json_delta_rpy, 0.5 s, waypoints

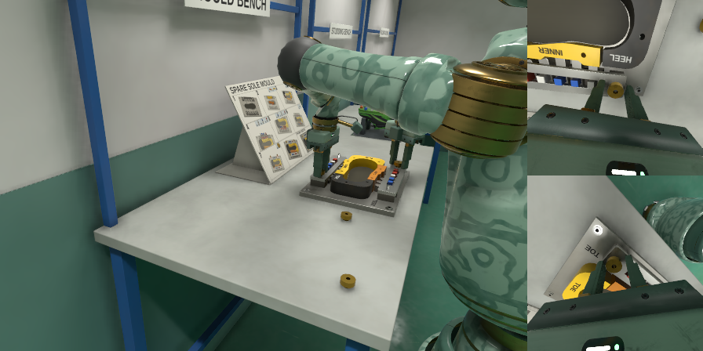R 413 -265 59, 0 0 -100, -96 28 0, 36. L 522 -23 59, 0 0 -100, -24 97 0, 36. Base. Camera -41 738 409, 67 -64 -37, -68 -73 3

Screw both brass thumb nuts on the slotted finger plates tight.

{"right": {"position": {"x": 0.6, "y": -0.2, "z": 0.2}, "rotation": {"roll": -0.3, "pitch": -0.1, "yaw": 64.8}}, "left": {"position": {"x": 0.4, "y": 0.5, "z": -0.5}, "rotation": {"roll": 0.2, "pitch": 0.1, "yaw": 64.7}}, "base": {"forward": 0.0, "left": -0.1, "turn_left": 0.0}}
